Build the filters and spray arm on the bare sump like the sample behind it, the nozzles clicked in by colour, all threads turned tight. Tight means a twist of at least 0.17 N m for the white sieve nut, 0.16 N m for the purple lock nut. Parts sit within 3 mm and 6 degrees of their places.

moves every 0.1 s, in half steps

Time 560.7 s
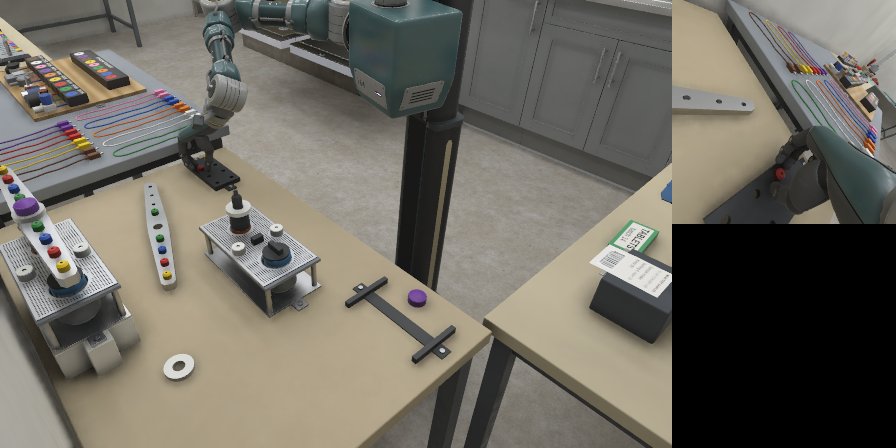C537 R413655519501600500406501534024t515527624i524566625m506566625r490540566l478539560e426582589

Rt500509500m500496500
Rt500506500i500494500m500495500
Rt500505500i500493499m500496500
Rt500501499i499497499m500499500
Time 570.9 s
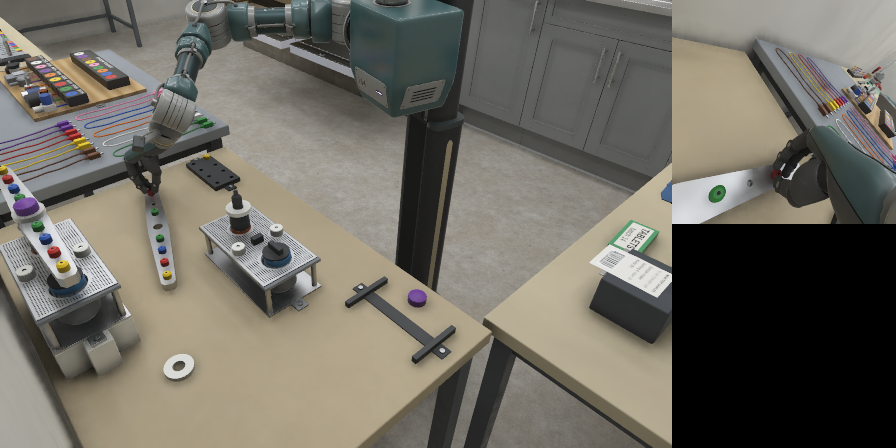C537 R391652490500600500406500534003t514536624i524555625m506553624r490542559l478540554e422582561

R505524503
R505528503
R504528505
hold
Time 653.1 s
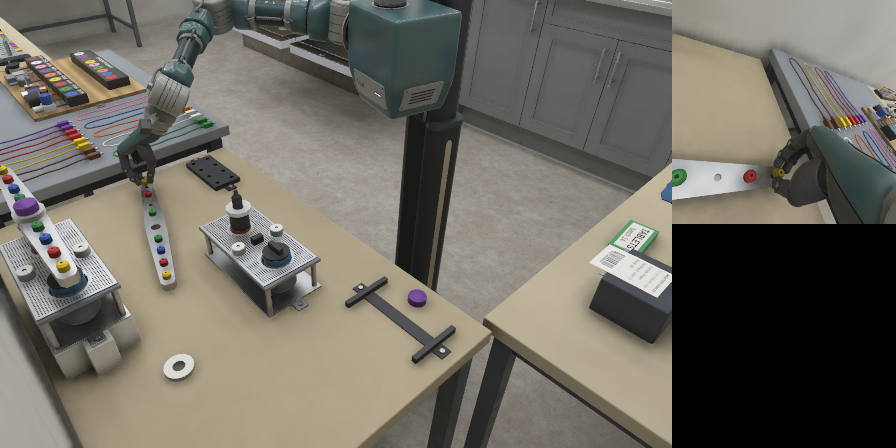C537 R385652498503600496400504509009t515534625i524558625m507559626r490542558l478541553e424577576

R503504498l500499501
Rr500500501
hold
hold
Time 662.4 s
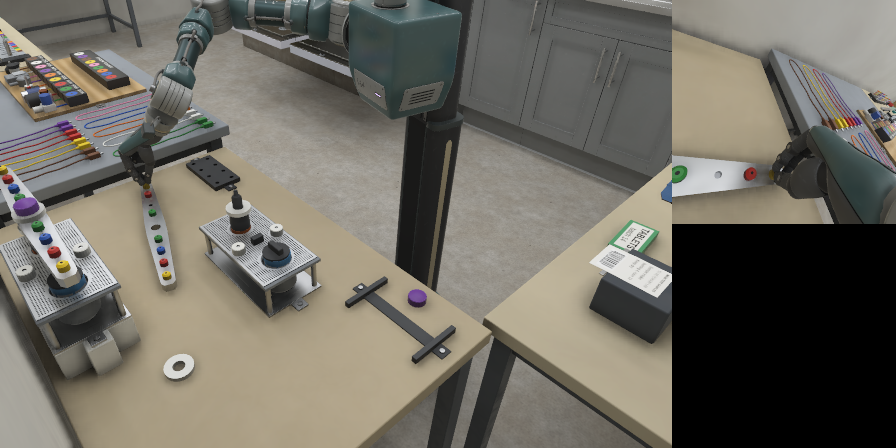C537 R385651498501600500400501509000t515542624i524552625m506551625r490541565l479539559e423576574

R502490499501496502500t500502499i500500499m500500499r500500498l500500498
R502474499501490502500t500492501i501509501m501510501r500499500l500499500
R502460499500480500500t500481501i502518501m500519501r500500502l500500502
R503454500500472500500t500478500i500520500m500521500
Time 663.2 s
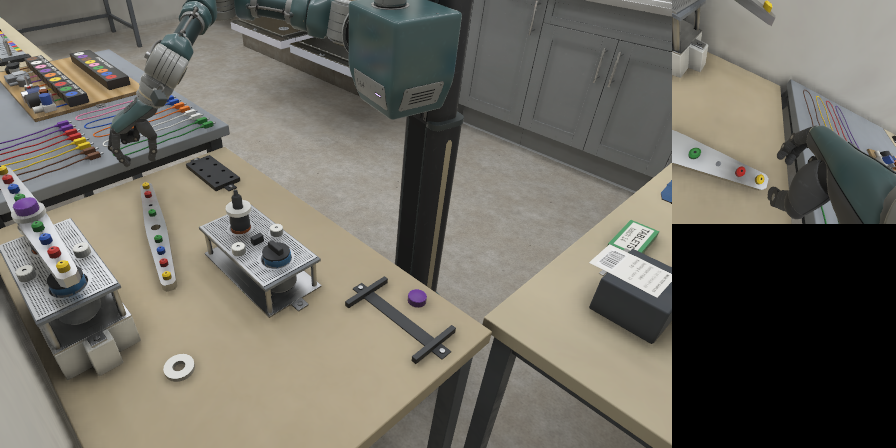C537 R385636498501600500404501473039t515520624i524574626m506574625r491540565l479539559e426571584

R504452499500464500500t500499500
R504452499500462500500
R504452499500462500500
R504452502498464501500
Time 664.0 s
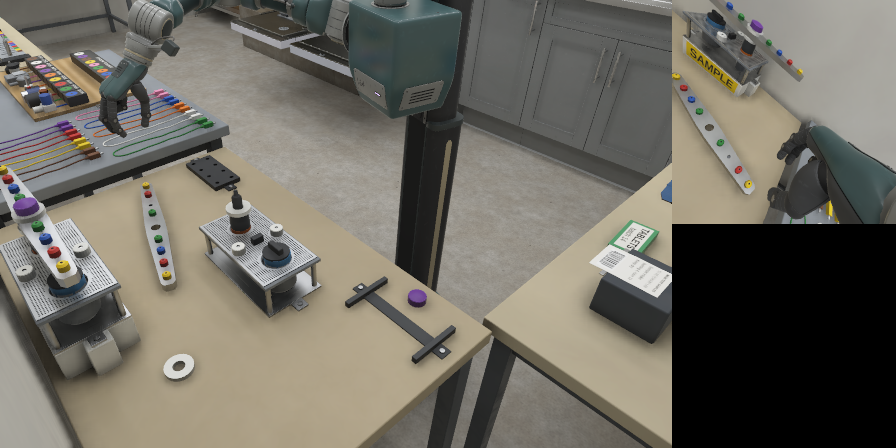C537 R387616498500600501431500427040t515519624i524574626m506574625r491540565l479539559e430566594

R515458503500464500500
R525466506500464500500e508496517
R532480508500466500500e508498517
R532498508500472500500
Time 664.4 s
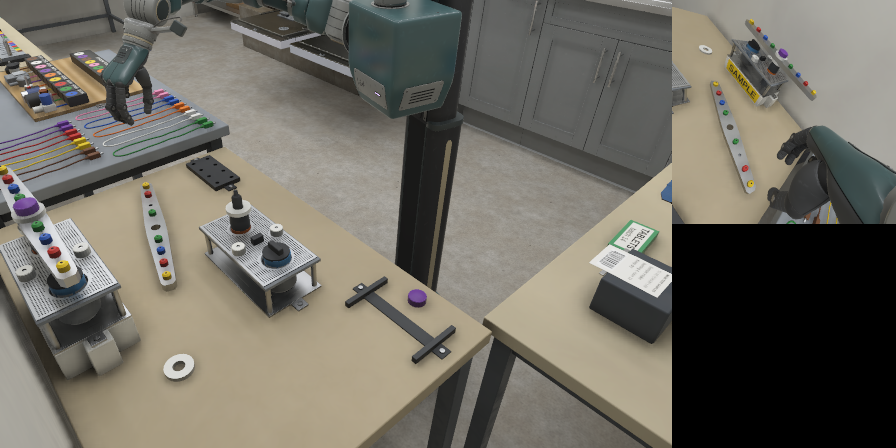C537 R392611500499600501451500413040t515519624i524574626m506574625r491540565l479539559e432565598

R525508506500482497500
R514506502500492497500
R504500499500498500500
hold
hold
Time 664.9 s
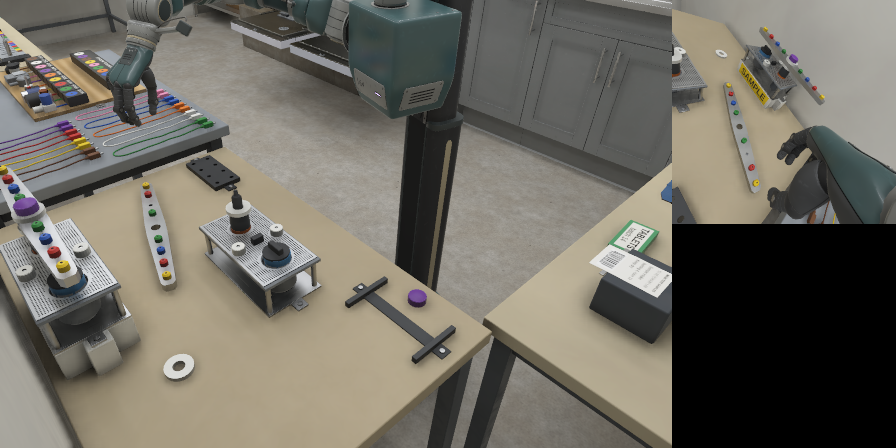C537 R394612500500600501456500410040t515519624i524574626m506574625r491540565l479539559e432566599

B500500498
B500500492
B500500482
B500500471
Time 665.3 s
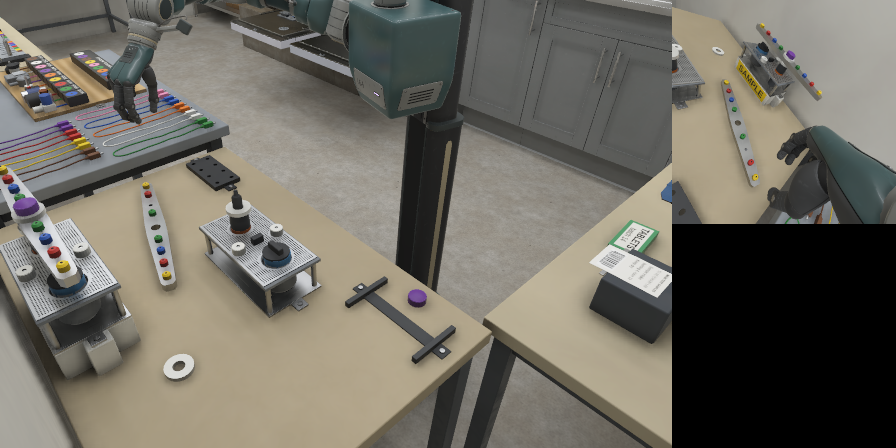C537 R393612505500600501453501412040t515519624i524574626m506574625r491540565l479539559e434566602

B500500460
B500500452
B500500444
B500500437
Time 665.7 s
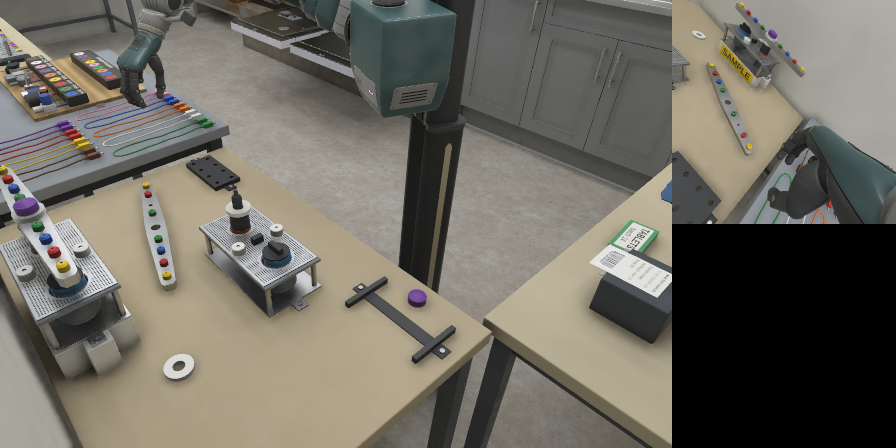C537 R390612527500600501441500419040t515519624i524574626m506574625r491540565l479539559e444566615

B500500430
B500500425
B500500421
B500500418
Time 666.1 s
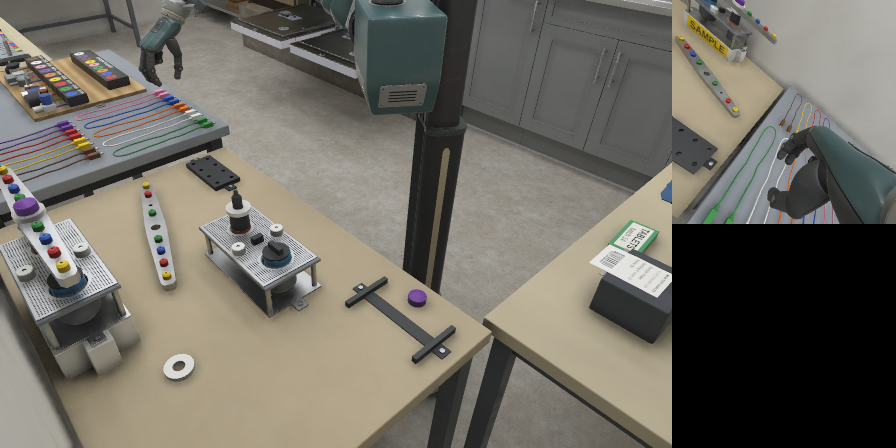C537 R392612560500600500425500434040t515519624i524574626m506574625r491540565l479539559e463566634

B500500416
B500500415
B500500416
B500500418
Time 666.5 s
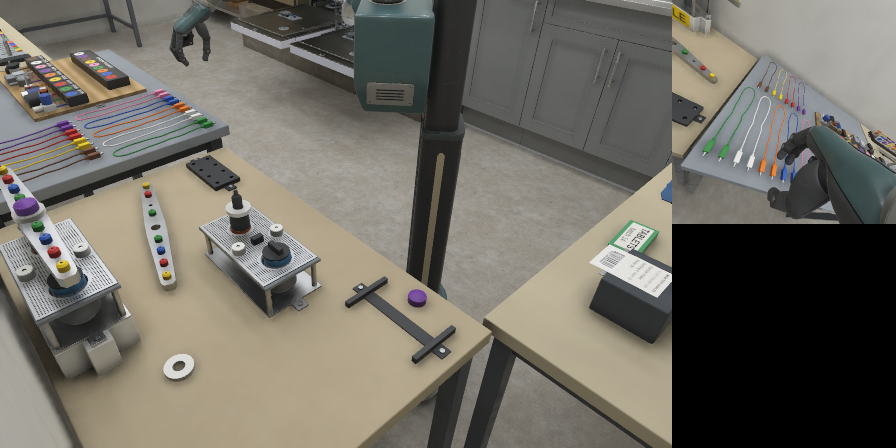C537 R403612595500600500411500454040t515519624i524574626m506574625r491540565l479539559e490566649

B500500421
B500500425
B500500430
B500500437
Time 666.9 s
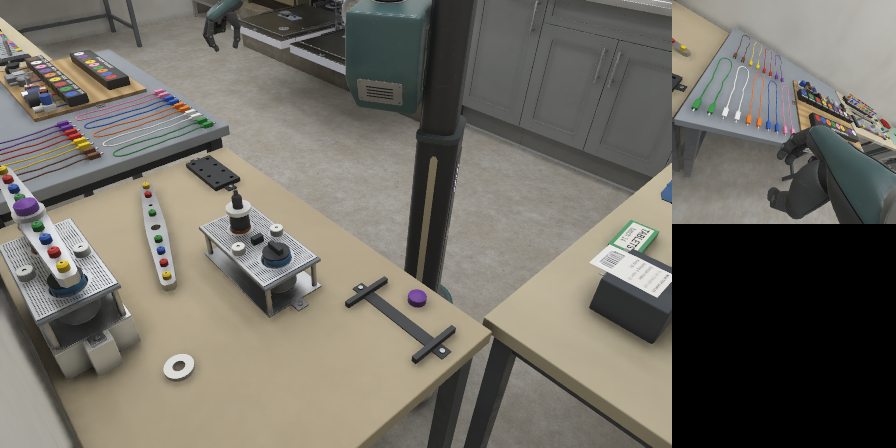C537 R419612622500600500403500474040t515519624i524574626m506574625r491540565l479539559e516566657

B500500444
B500500453
B500500462
B500500472
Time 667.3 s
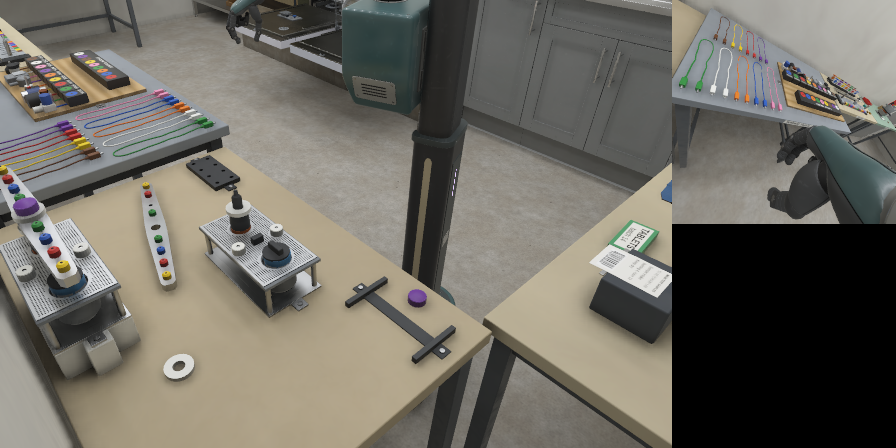C537 R432612637500600500401500487040t515519624i524574626m506574625r491540565l479539559e534566660

B500500481
B500500491
hold
hold
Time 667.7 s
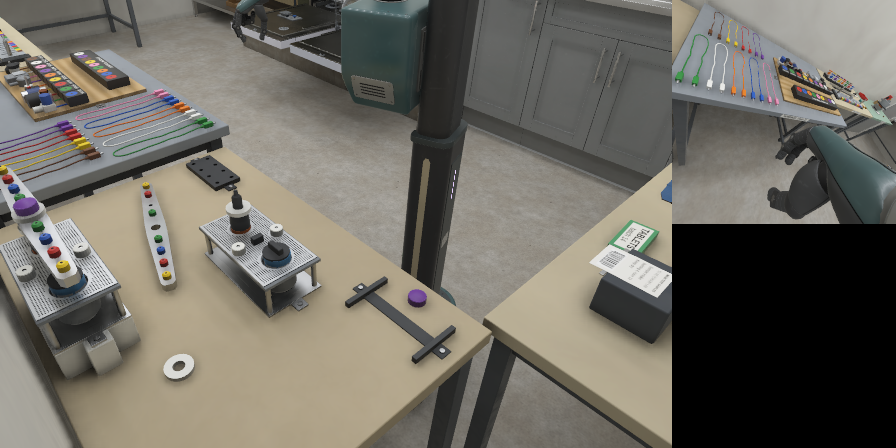C537 R434612640500600500401500489040t515519624i524574626m506574625r491540565l479539559e539566660

hold
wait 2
Rt500498501i500504501m500498499
Rt500489502i498513502m499484490
Rt500478501i495523500m499474474
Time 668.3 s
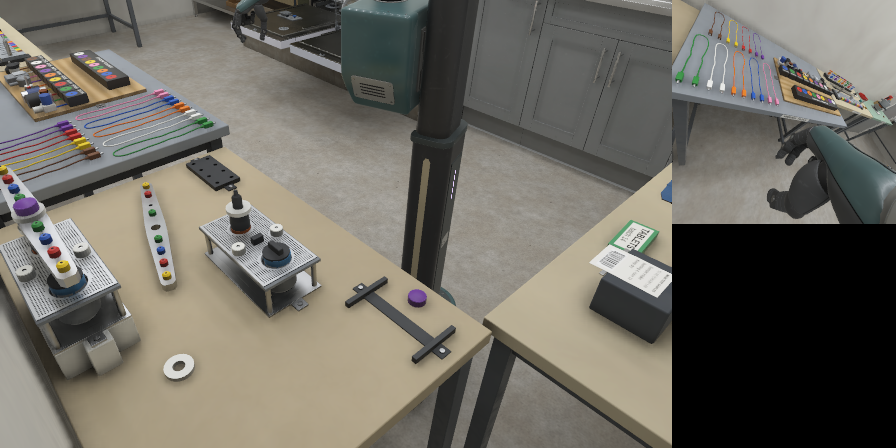C537 R434612640500600500401500489043t515516625i524579627m506570623r491540565l479539559e539566660

Rt500473498i494526497m500473459
Rt500479497i493519496m502485461
Rm501494478
Rt500495499m500499490
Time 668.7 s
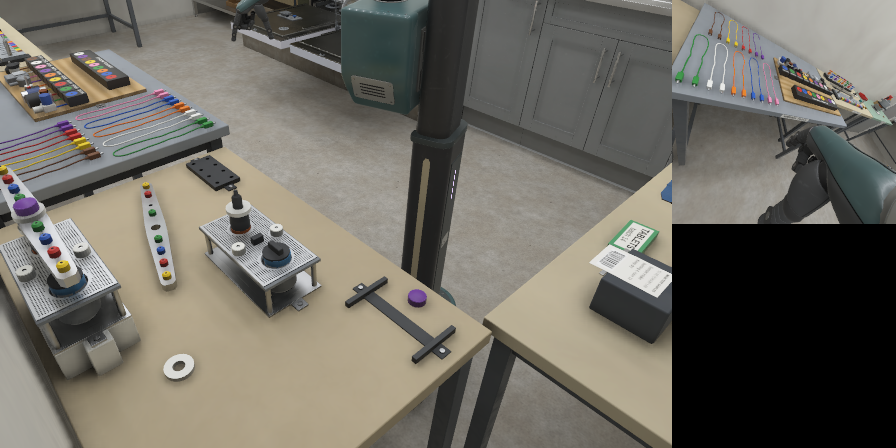C537 R434612640500600500401500489070t515490623i516605624m506544578r491540565l479539559e539566660

Rm500500496
hold
hold
hold
R502502496i500498501
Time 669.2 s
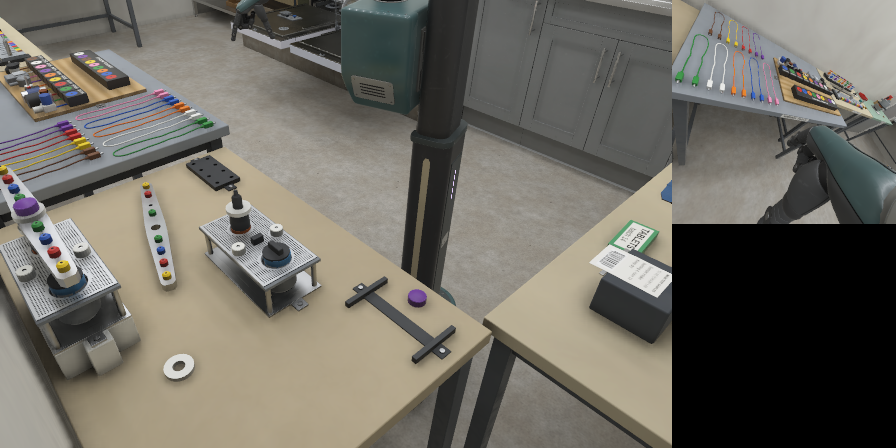C537 R434612640500600500401500489072t515488623i515606624m506544574r491540565l479539559e539566660

R506520495506502501500t500506501i500488502
R512542496514506502500t500511502i500483502
R521570494521512501500t500511501i500486501
R525590493527514502500t500513500i500490499
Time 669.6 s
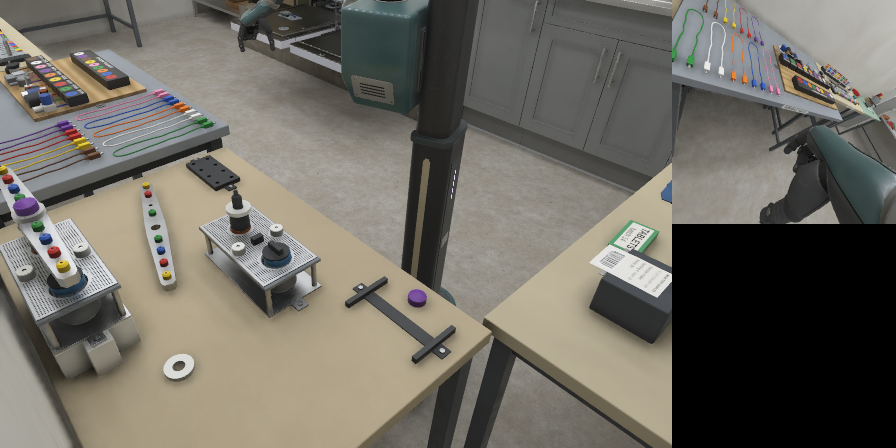C537 R437623640500599511400501495052t515499625i515589626m506544574r491540565l479539559e540568660

R529602492531516501500t500510500i500490500
R529606492533516499500t500511500i500489500e480526501
R528606493533516499500t500512500i500488500
R527606492533516499500t500510500i500488500
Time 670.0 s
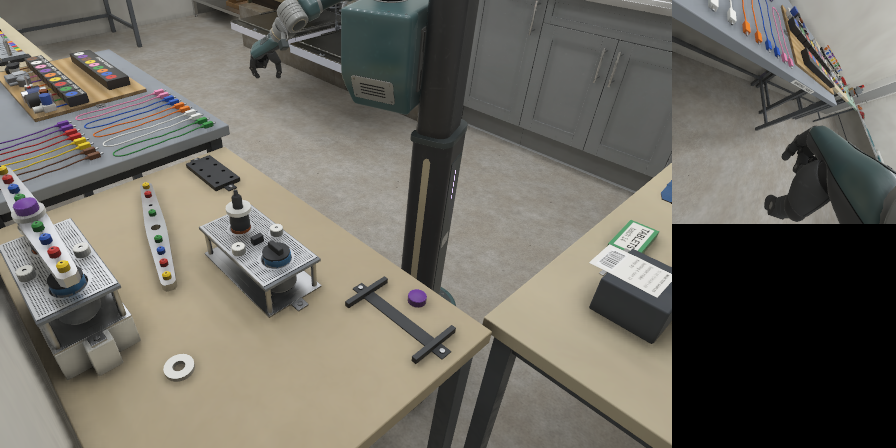C537 R443645640503594533400501507032t515513625i515576625m506544574r491540565l479539559e537573661

R528606493533518497500t500510500i500495500
R528606493533516497500t500509500i500495500
R526606494532516495500t500505500i500499500e436558484
R526608494532516495500t501504499i501490498m500500499e430564476
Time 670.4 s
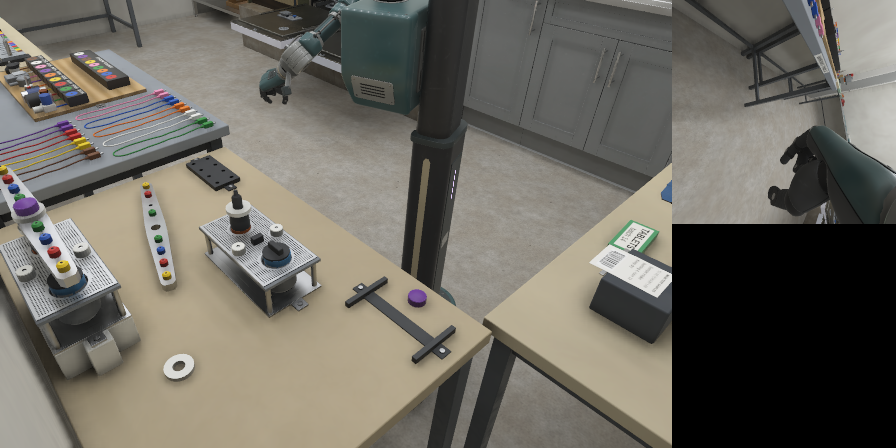C537 R449667640511585552402501520020t515522625i515570626m506543574r491540565l479539559e526586659

R525604496533516494500t500501500i500498500m499500500e427568469
R525600496531516494500t500504499i500497499m499500500
R520580497525512493500t501514497i501489497m500500498r500500498l500500499
R515558496518508493500t500501500i500501500m501500500r500500501l500500501
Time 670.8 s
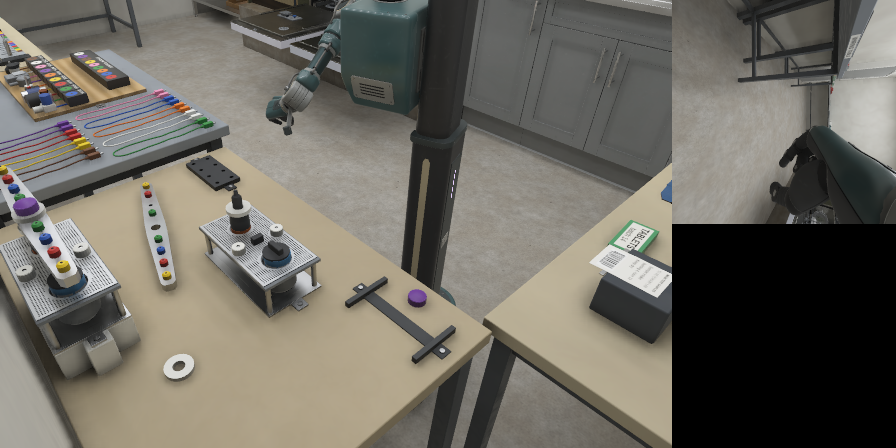C537 R453685640521572566404500529007t516530623i516561623m506543573r491540565l478539559e513600652

R508530497t500507499i500494499m501500499r500500499l500500499
R503510498503502500500t499494502i499508502m500500502r500500502l500500501
hold
hold
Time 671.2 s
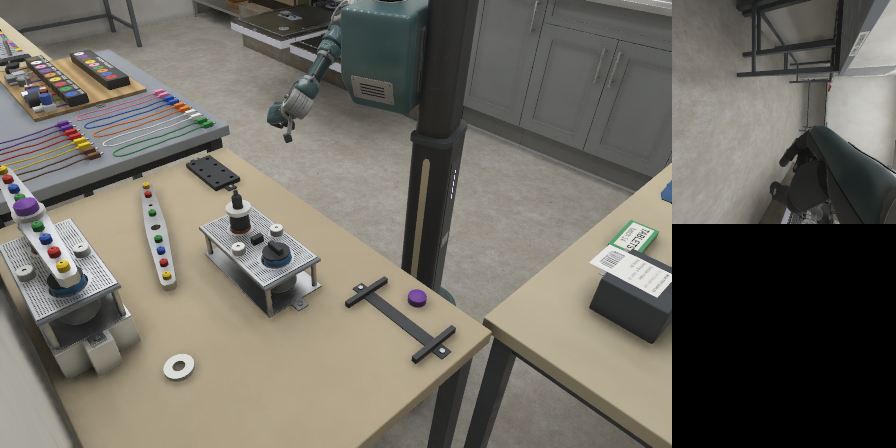C537 R454688640522570567405500531014t515526624i515567625m506543574r491540566l478539560e511603650

Rt500498500
B500500493
B500500480
B500500463
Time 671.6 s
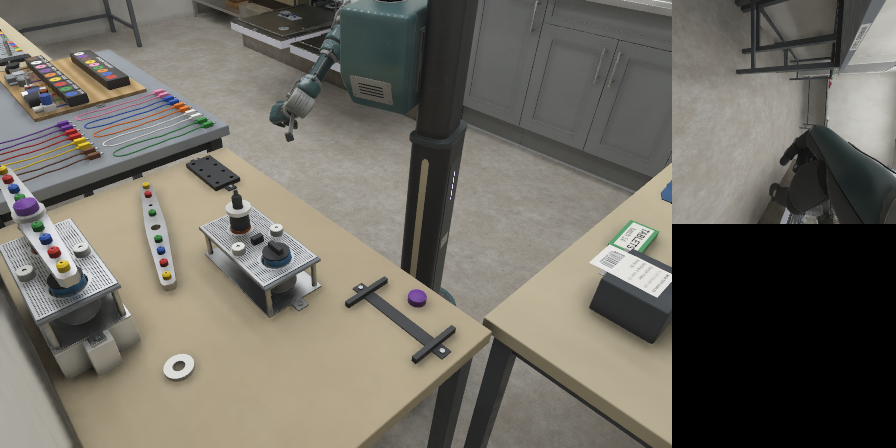C537 R458688643524571567406500534015t515525624i515568625m506543575r491540566l478539560e513603651

B500500449
B500500438
B500500431
R500500497 B500500426
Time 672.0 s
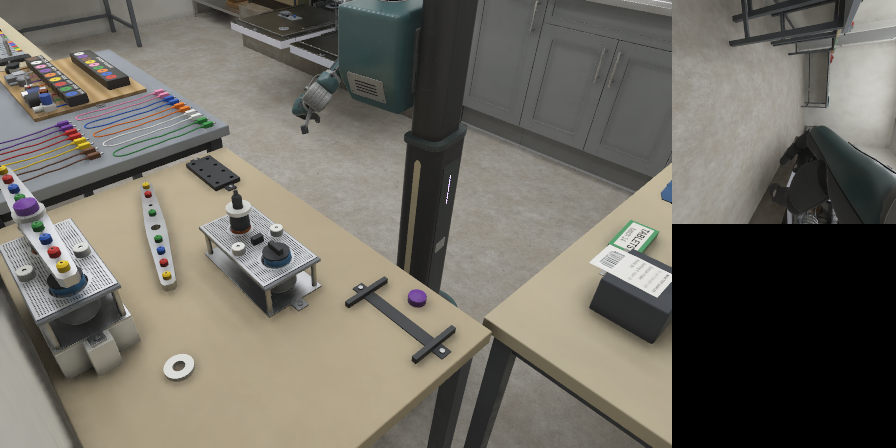C537 R479688656536571561414500551015t515525624i515568625m506543575r491540566l478539560e534603654

B500500424
B500500425
B500500431
B500500439
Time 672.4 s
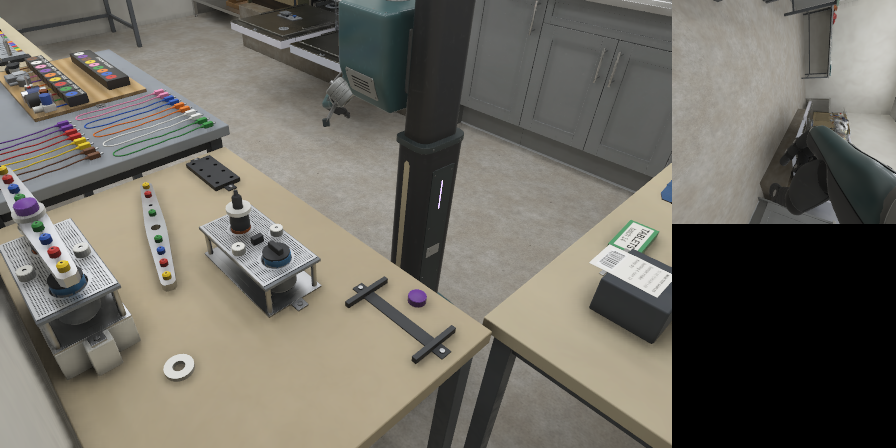C537 R506688666548571552426500568015t515525624i515568625m506543575r491540566l478539560e559603652

B500500450
B500500462
B500500477
hold
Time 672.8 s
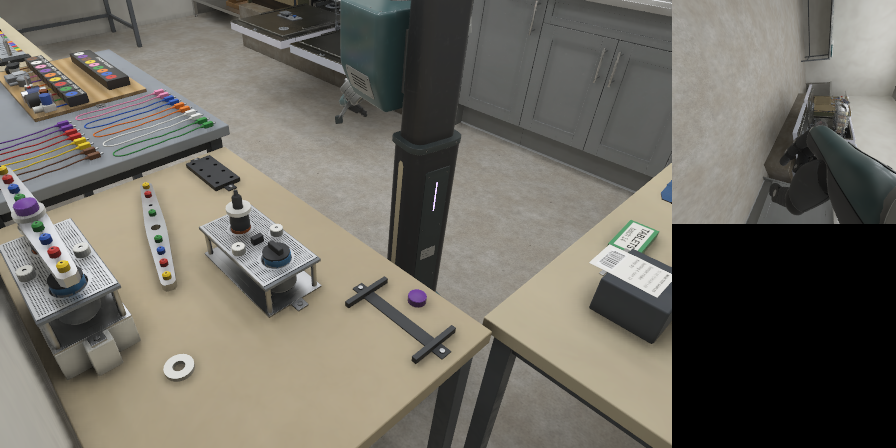C537 R519688669553571547433500574015t515525624i515568625m506543575r491540566l478539560e573604649

hold
hold
hold
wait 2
R499504498
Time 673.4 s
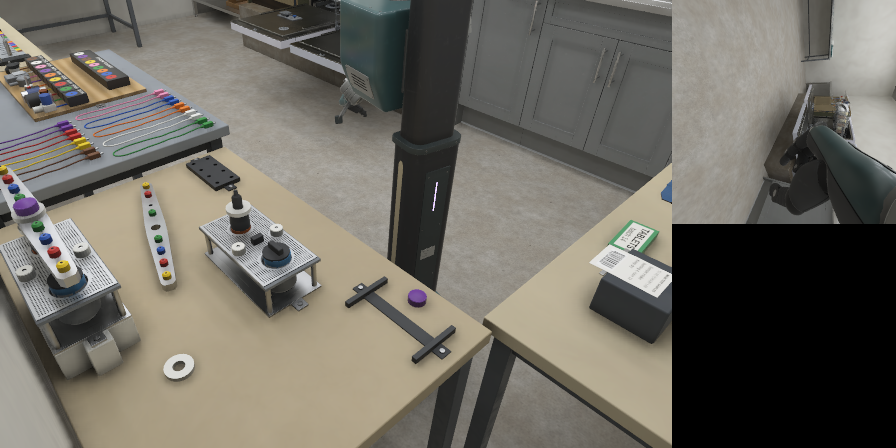C537 R519688668553571547433500574015t515525624i515568625m506543575r491540566l478539560e573604649

R499510498e500510500
R499516498e501518502
R500522497e503526500
R500528497e503532500
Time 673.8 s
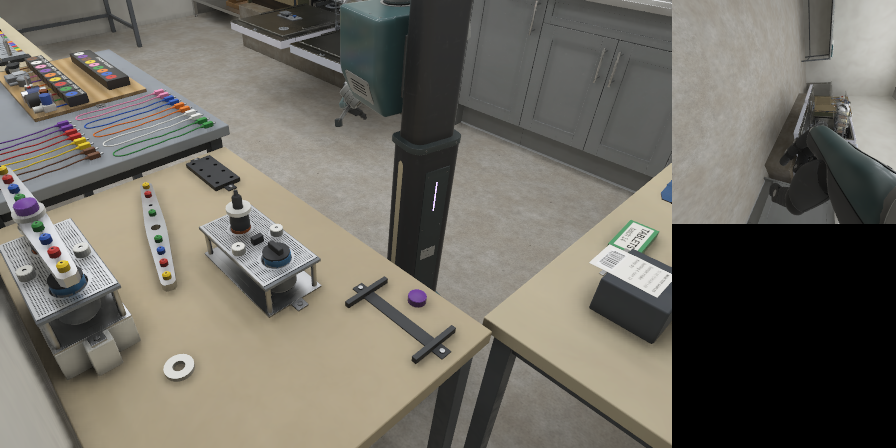C537 R519692669553571547433500574015t515525624i515568625m506543575r491540566l478539560e573607649

R500536497e502538499
R499544498e500542500
R499548498e499546498
R499550498e499548498
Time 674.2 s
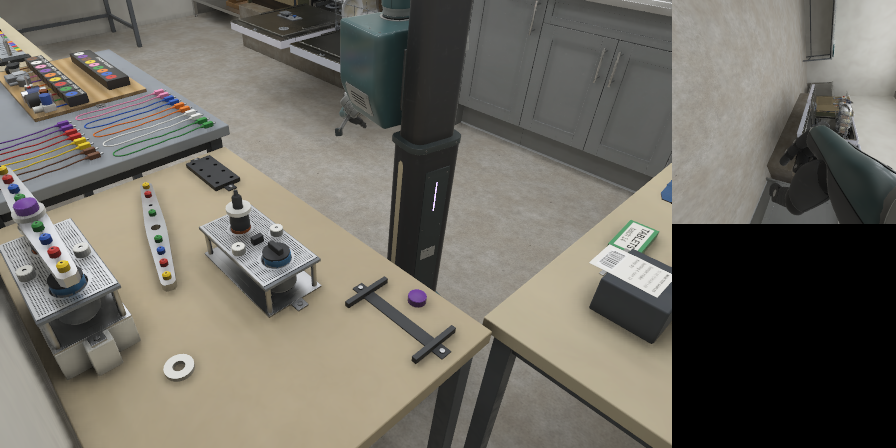C537 R519701669553571547433500574015t515525624i515568625m506543575r491540566l478539560e573616649

R499544498e500544500
R500546497e500546500
R500544497e503544500
R500542497e502544499
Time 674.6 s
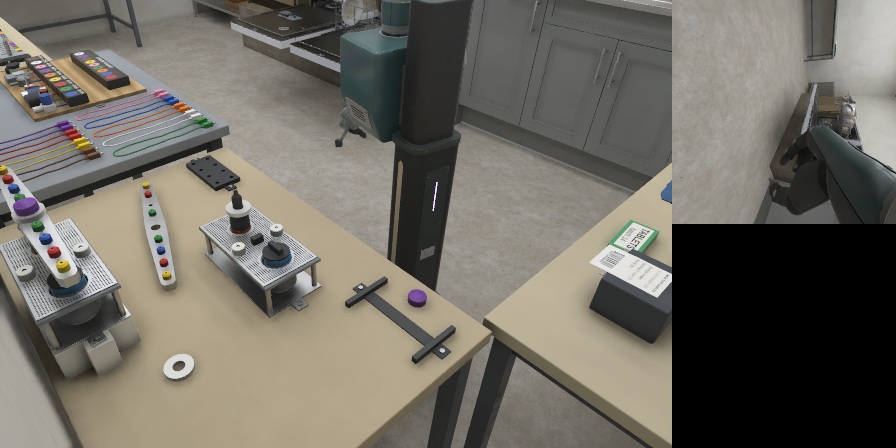C537 R519711668553571547433500574015t515525624i515568625m506543575r491540566l478539560e573625649

R499536498e502540499
R499536498e500538500
R500536497e501538502
R500544497e500544500
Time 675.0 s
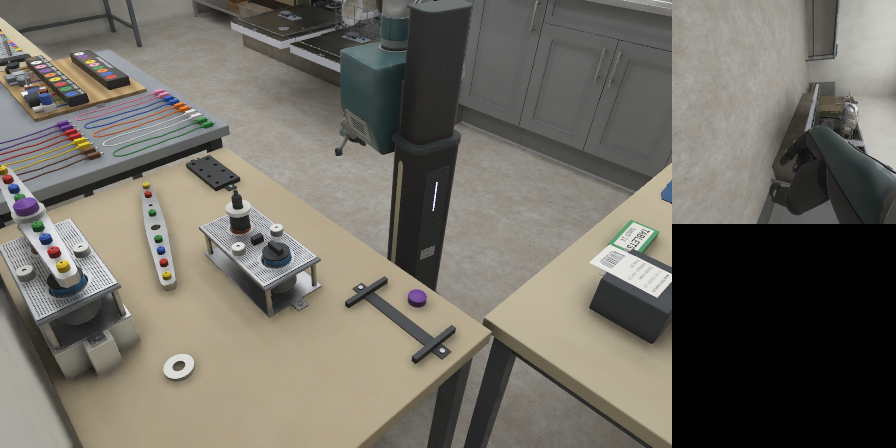C537 R519719668553571547433500574015t515525624i515568625m506543575r491540566l478539560e573634649

R502544499e500544500
R500542500e500542500
R499538498e503540500
R499538498e502542499
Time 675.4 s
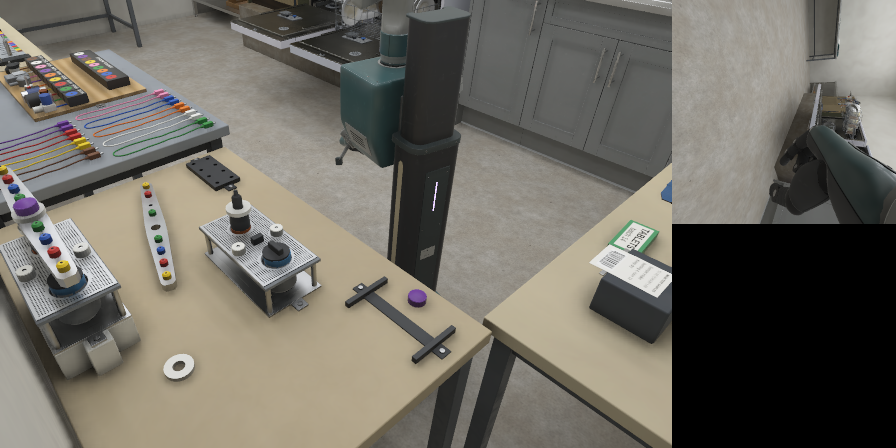C537 R519728669553571547433500574015t515525624i515568625m506543575r491540566l478539560e573642649

R499538498e500540500
R499540498e500540500
R500536497e501538502
R500540497e503542500
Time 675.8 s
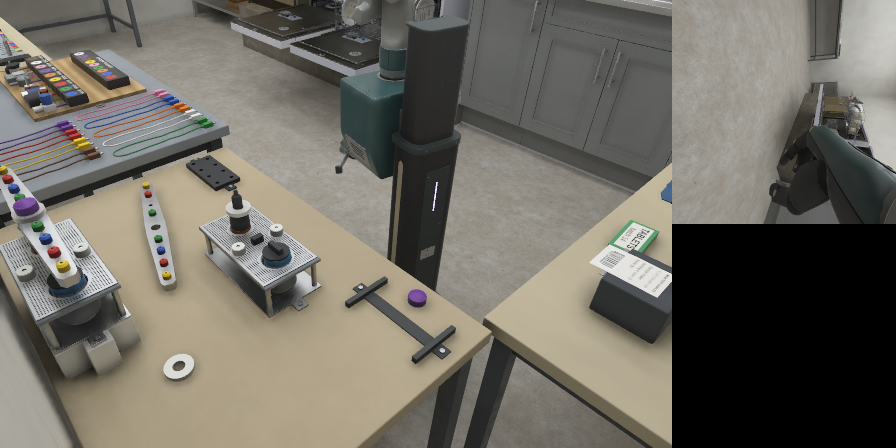C537 R519736668553571547433500574015t515525624i515568625m506543575r491540566l478539560e573651649

R500542500e502544499
R500538500e500540500
R499540498e500540500
R499538498e500540500
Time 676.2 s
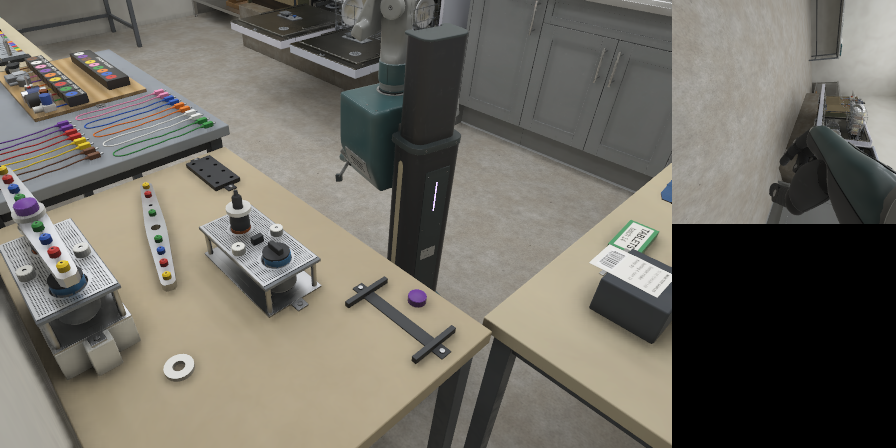C537 R519745668553571547433500574015t515525624i515568625m506543575r491540566l478539560e573659649

R499538498e500540500
R499540498e500542500
R500542497e500544500
R500544497e500544500
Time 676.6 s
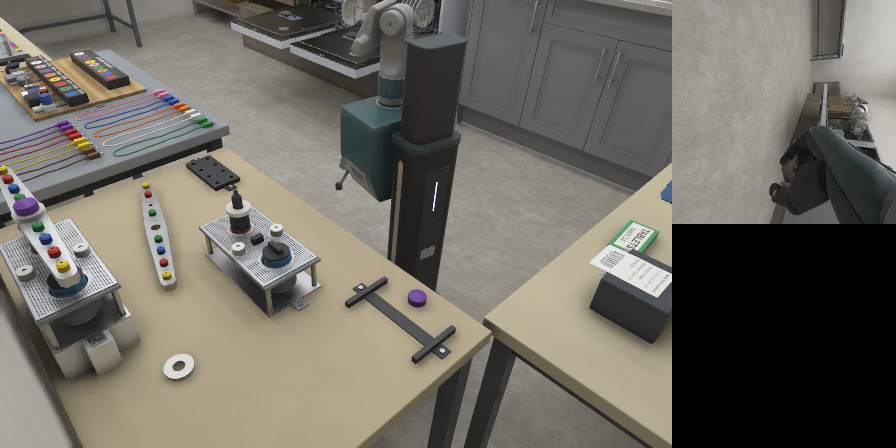C537 R519753668553571547433500574015t515525624i515568625m506543575r491540566l478539560e573668649

R500540500e503542500
R500542500e502544499
R500538500e500540500
R500540497e500540500
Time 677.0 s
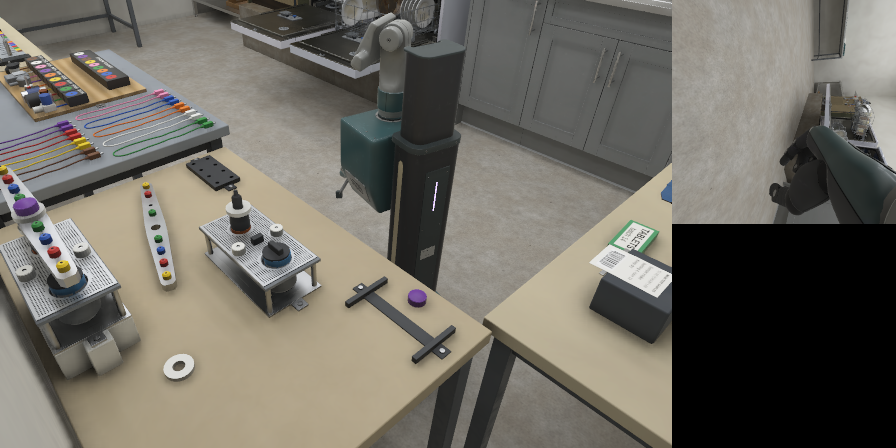C537 R519762669553571547433500574015t515525624i515568625m506543575r491540566l478539560e573677649

R499540498e500540500
R500538497e500540500
R499538498e501540502
R500542500e503544500
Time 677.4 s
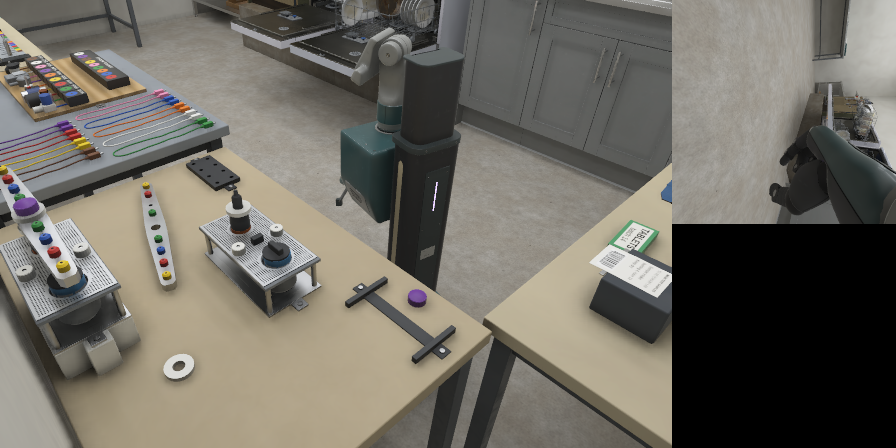C537 R519770668553571547433500574015t515525624i515568625m506543575r491540566l478539560e573685649

R500542500e502544499
R500538500e500540500
R499538498e500540500
R500540497e500542500
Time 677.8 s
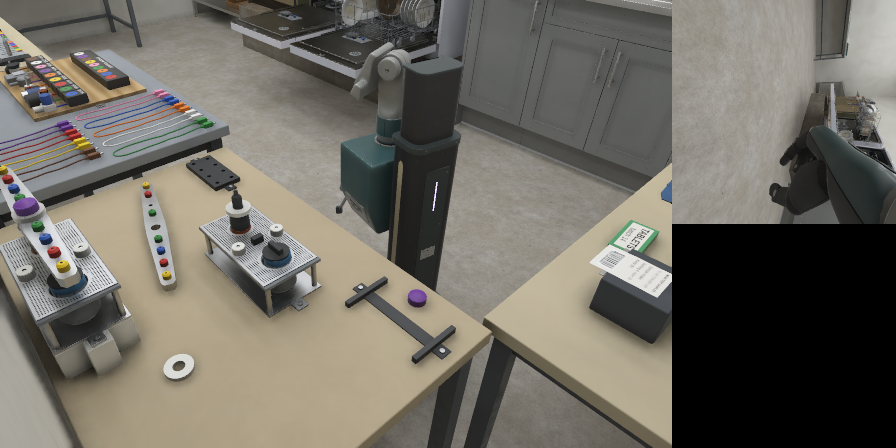C537 R519779668553571547433500574015t515525624i515568625m506543575r491540566l478539560e573694649

R500538497e501540502
R500532500e504538502
R500526500e504532502
R500520500e503524500
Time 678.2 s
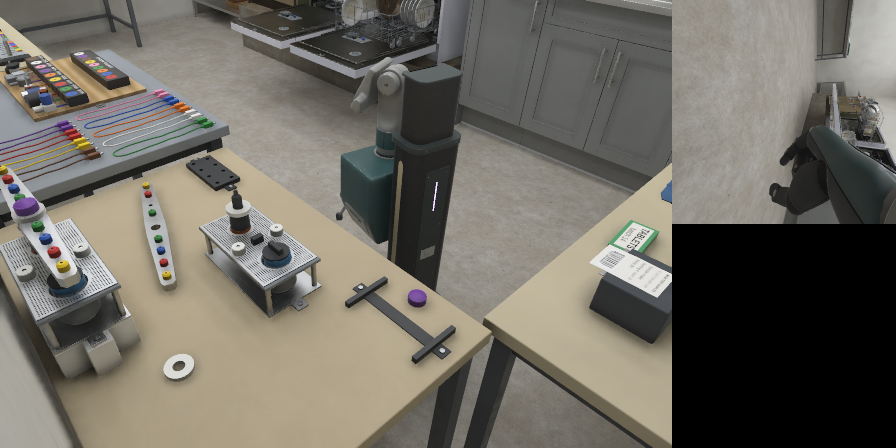C537 R519786668553571547433500574015t515525624i515568625m506543575r491540566l478539560e573702649

R499512498
R499506498
hold
R500502500
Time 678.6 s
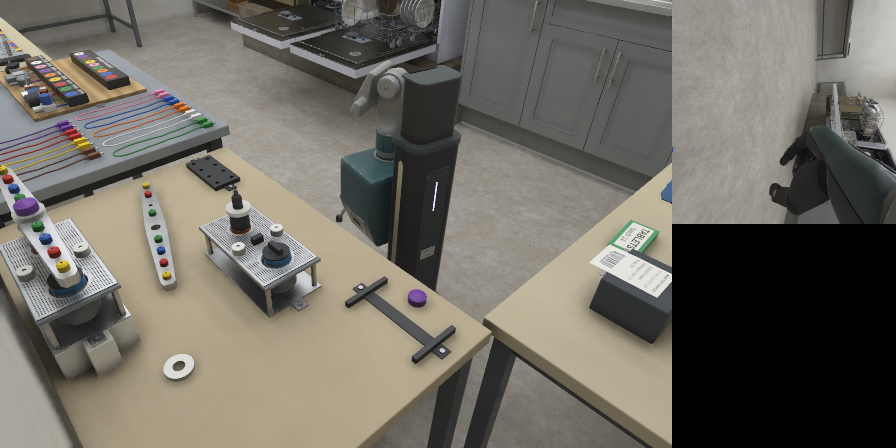C537 R519788668553571547433500574015t515525624i515568625m506543575r491540566l478539560e573703649

hold
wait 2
R500504500e501506502
R500514500e501516502
R499528498e500530500
